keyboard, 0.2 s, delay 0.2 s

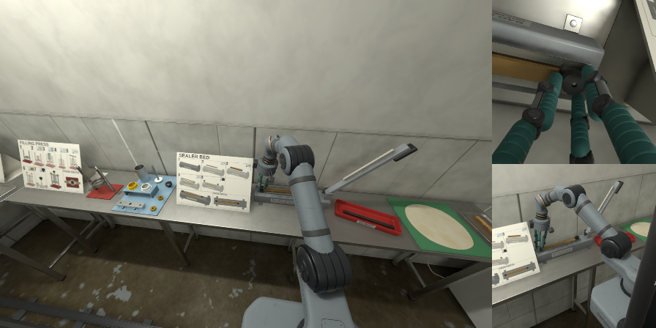R 85 685 647, -12 99 6, -62 -3 -78, 28. Camera 776, 0 63 78, 100 0 0

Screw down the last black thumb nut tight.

> z14
